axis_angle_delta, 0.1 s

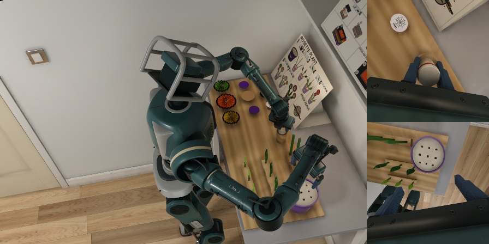R 449 -257 302, -5 10 -99, 36 -92 -11, 110. L 511 127 100, 22 21 -95, 70 -71 1, 33. Base. Camera 5 -1004 1609, 2 65 -76, 98 -15 -10

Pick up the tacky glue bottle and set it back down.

right position: 0.0 0.0 0.0
left position: 0.0 0.0 0.3; rotation: -0.99 0.09 0.05 0.1; gripper: 2.9
base: 0.0 0.0 0.0
